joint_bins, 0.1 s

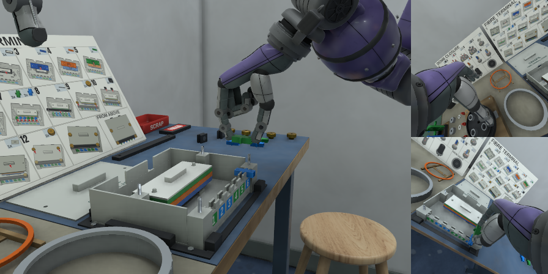R joints 27 15 -56 126 -12 -100 53, 333 6 110, 0 0 -100, 100 2 0, 16, tips 15 26 125, 15 68 126, 7 45 63, -10 42 56. L joints 64 91 -57 125 62 -55 43, 412 353 256, 0 0 -100, -100 0 0, 96, tips 15 12 123, 21 -106 124, 4 -106 125, -13 -107 122. Torso joints 510. Base. Camera 153 520 245, 41 -87 -25, -90 -43 -1

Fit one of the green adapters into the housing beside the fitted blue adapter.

126 127 126 121 125 135 131 1 128 128 128 128 128 128 128 128 128 128 128 128 128 128 128 128 128 128 128 255 128 128 128 128 128 128 128 128 128 128 128 128 128 128 128 128
